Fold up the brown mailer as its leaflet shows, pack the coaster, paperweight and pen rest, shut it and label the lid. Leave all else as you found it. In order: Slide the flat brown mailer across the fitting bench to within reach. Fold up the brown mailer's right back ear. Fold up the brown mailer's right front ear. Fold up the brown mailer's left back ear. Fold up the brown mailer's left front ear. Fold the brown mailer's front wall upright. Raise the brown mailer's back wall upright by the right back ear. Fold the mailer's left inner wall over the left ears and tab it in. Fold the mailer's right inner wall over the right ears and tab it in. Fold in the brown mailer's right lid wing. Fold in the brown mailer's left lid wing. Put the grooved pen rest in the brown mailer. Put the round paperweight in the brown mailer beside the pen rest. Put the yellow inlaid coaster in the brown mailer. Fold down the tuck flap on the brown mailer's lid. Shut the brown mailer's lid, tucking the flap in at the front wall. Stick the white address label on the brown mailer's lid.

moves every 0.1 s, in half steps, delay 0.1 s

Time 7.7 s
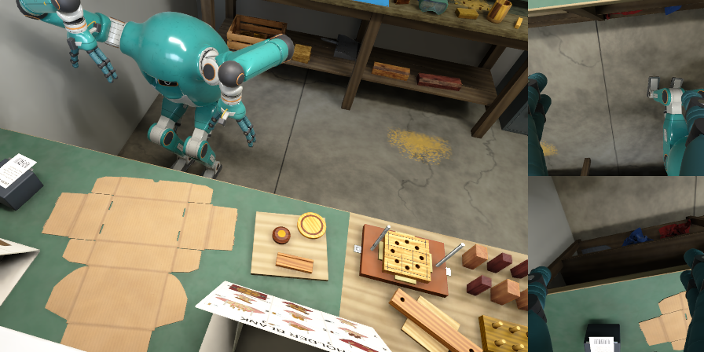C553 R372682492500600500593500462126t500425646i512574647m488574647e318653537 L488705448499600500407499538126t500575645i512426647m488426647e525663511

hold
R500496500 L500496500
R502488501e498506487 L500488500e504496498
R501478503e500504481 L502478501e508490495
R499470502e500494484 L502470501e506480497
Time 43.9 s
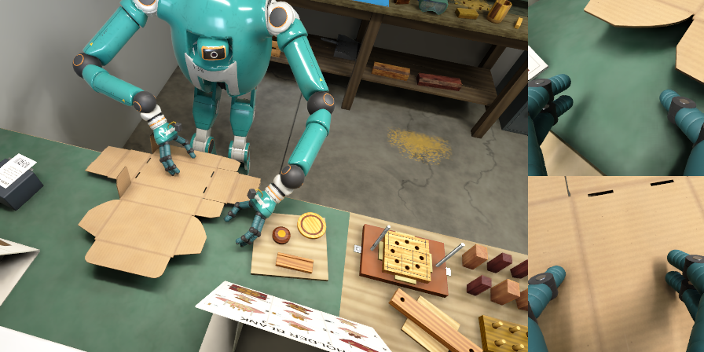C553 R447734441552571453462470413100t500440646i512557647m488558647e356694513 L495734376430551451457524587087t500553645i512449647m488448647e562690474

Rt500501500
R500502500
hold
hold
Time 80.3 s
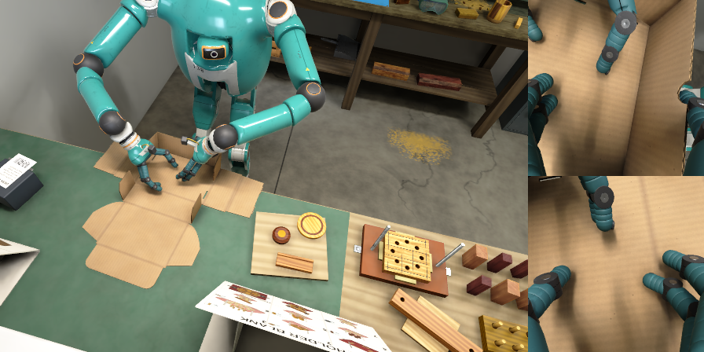C553 R435732424558579480461505408079t500446646i512553646m488531644e363686501 L451727438442578526514478597120t500569645i512432646m488432647e548671461

Rm500497504
Rm500504505
Rm500509506 Lt500497501
Rm500514506 L499504497t500498501
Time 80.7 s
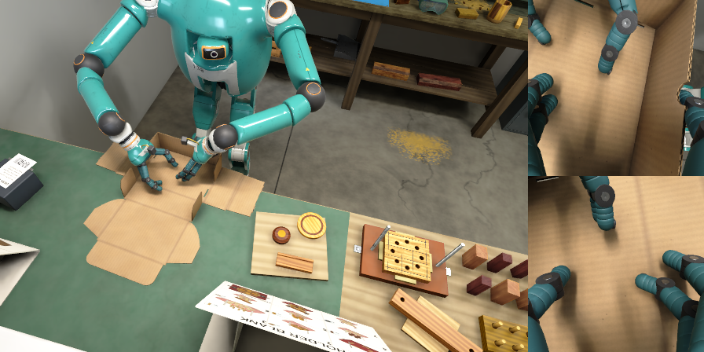C553 R435732424558579481461507408077t500445646i512553646m488527644e363686500 L451727438442578526513478597117t500567646i512432646m488432647e548671461

Rm500518505
Rm500522504 Lt500499501
Rm500527504
Rm500530503 Lt500499500
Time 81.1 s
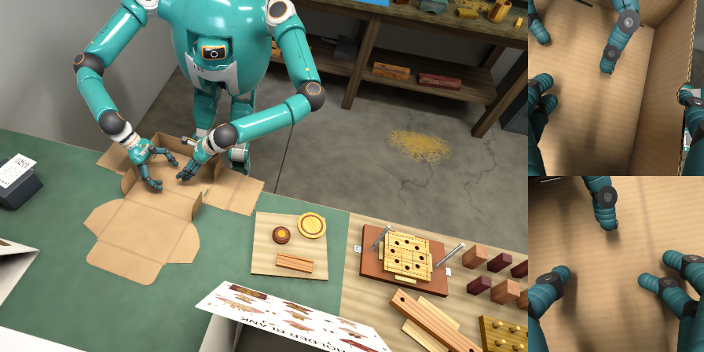C553 R435732425558579482461508408079t500445646i512553646m488530645e363686501 L451727438442578526513478597118t500568646i512432646m488432647e549671461

Rm500534502 Lt500499500
Rm500538501
Rm500542499 Lt500499500
Rm500536497
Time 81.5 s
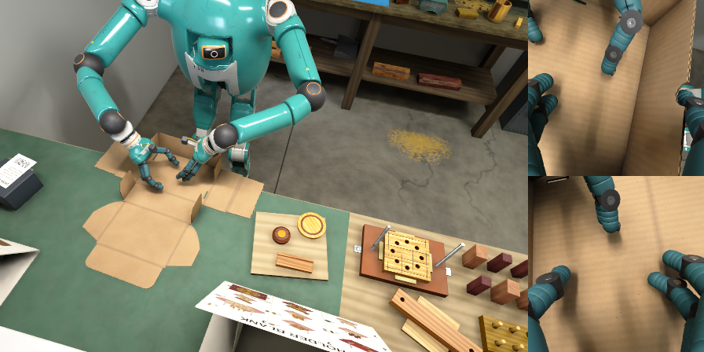C553 R436731425558579481461507408085t500445646i512553646m488543646e363686501 L451727438442578525513478597119t500568646i512432646m488432647e549671461

Rm500531496 Lt500501500
Lt500501500
Rm500509498
Rm500497502
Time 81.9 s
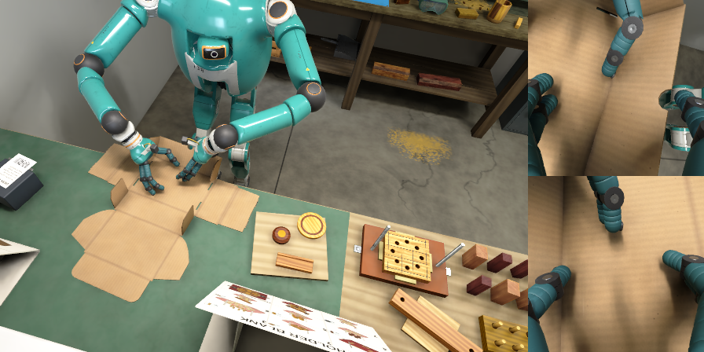C553 R436733425558579480462505408103t500446646i512553646m488579641e363687501 L451727438442578525513478597119t500568646i512432646m488432647e549672461

Rm500486505
Rm500480507
Rm500474508 Lt500501499
Rm500470508
